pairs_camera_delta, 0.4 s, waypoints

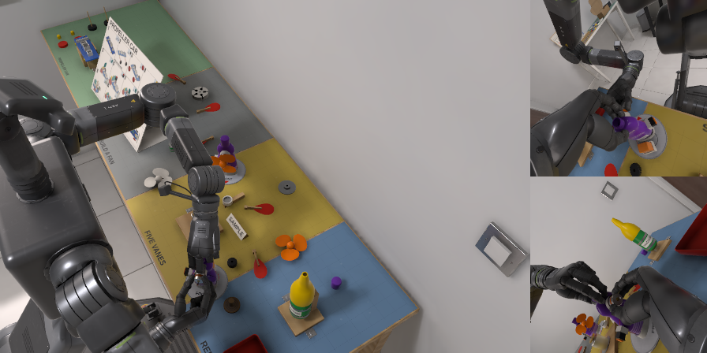R -170 266 1163, 12 -85 51, 99 9 -8, 16, tips 14 32 124, 24 62 125, 6 64 125, -10 43 56, -22 42 51. L -163 214 1168, 0 65 76, 9 -76 65, 21, tips 16 -27 124, 24 -63 124, 6 -64 124, -10 -43 56, -22 -42 51. Base. Camera 1168, 0 -64 -77

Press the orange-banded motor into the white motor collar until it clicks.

R: position x=+0 y=+2 z=-1 rotation rx=+0.3 ry=-0.2 rz=+0.0 grip=-1 thumb thumb_x=+0 thumb_y=-1 thumb_z=+0 index index_x=+0 index_y=+0 index_z=+0 middle middle_x=+0 middle_y=+0 middle_z=+0 ring ring_x=+0 ring_y=+0 ring_z=+0 little little_x=+0 little_y=+0 little_z=+0 | L: rotation rx=+0.7 ry=+0.0 rz=+0.2 grip=-15 thumb thumb_x=+1 thumb_y=-11 thumb_z=-3 index index_x=+0 index_y=+3 index_z=+0 middle middle_x=+0 middle_y=+4 middle_z=+0 ring ring_x=+0 ring_y=+0 ring_z=+0 little little_x=+0 little_y=+0 little_z=+0 | base forward=+0 left=+0 turn_left=+0.0
